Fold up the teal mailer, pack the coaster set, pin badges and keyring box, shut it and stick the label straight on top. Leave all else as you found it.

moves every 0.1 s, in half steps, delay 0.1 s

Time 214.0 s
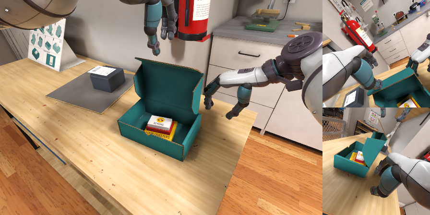C538 R546588360479598502419481556050t521523653i530593655m506593654e570535237 L502536372510597520455523413055t521480653i529404655m506405654e373516358

L507516517493500504500
L502506506498500501500
L500502500
hold
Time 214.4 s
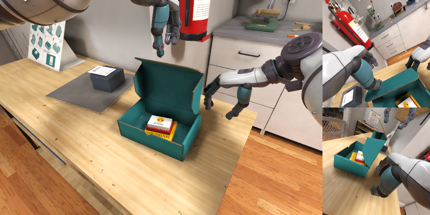C538 R546588360479598502419481556050t521523653i530593655m506593654e570535237 L504539376506599512455514412055t521480653i529404655m506405654e376516358

hold
hold
hold
L500502500
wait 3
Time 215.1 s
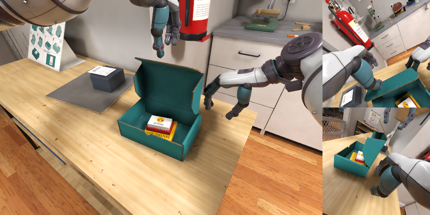C538 R546588360479598502419481556050t521523653i530593655m506593654e570536237 L504540377506599513455514412055t521480653i529404655m506405654e376516358

R473508508500498500500 L497512497498500501500
R445516520 L496522493497500503500
R421524535501498502500e476516532 L492526488
R411522546 L489520484
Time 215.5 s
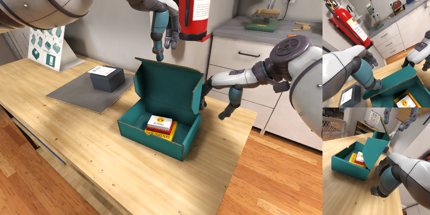C538 R539590362479598502419481555050t521523653i530593655m506593654e568537239 L504543375505599511455512412055t521480653i529404655m506405654e376518358

R404520550 L484522473
R401516547 L481524464
R408510536 L480530458e481516493
R420504525 L480538458e479516491
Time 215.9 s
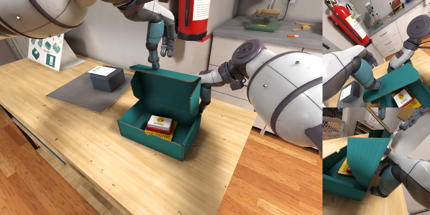C538 R519594372478598501419481555050t521523653i530593655m506593654e561541248 L500547369505599511455512412055t521480653i529404655m506405654e373521357

R441502511 L480546460498500501500
R461502501 L484550465496500501500
R481502497 L488548472495500504500t501501500
R491500498 L490548478495500504500
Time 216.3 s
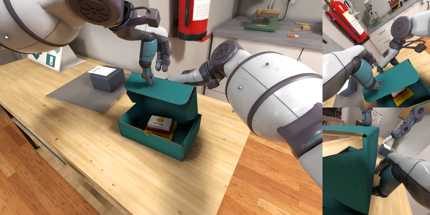C538 R508595374478598502419481555050t521523653i530593655m506593654e557543252 L497554362505599510455511412055t521479653i529404655m506405654e369525355

L491544482495500504500
R500500500500500500500 L491546484493500504500
R500500500 L494544485493500504500t502497500e496512495
Rt502501501 L494544487493500504500
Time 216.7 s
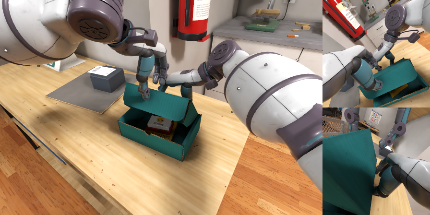C538 R507594374478598502418481555050t520522653i529593655m506593654e557543252 L494564357502600504454505411059t520484653i529404655m506405654e368529352

L495544489495500504500t502494500
L495546489496500501500t503492500
L495544491501500498500t502491500
L496536495505500496500t502491499
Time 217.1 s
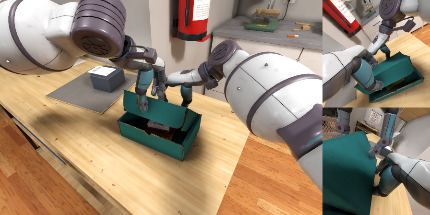C538 R507594374478598502418481555050t521523654i529593655m506593654e557543252 L492572354500600500454500411059t522484653i529404655m506405654e367532351

Rt502500500 L499522498t501491499
L501512502t500493500i500502500m500502500
Lt500492500i500504500m500503500
Rt503500499
